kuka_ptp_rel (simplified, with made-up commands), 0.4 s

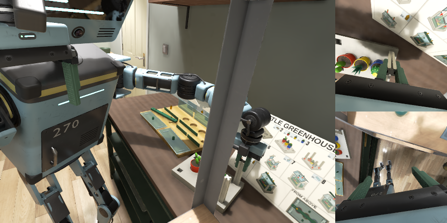R joints 153 46 -84 103 -51 115 -112, 367 -228 467, 0 0 -100, 0 -100 0, 110. L joints 112 25 -96 48 -86 84 99, 661 274 119, 1 0 -100, 97 -24 1, 19. Torso joints 444. Base. Camera 657 -350 600, -43 79 -44, 86 50 7

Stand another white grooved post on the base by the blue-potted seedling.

R: PTP_REL {A1 0.03, A2 0.06, A3 0.02, A4 0.06, A5 0.03, A6 0.01, A7 0.02}
L: PTP_REL {A1 -0.02, A2 0.07, A3 0.01, A4 0.18, A5 0.00, A6 -0.06, A7 0.09}
L: GRIP(32.8)
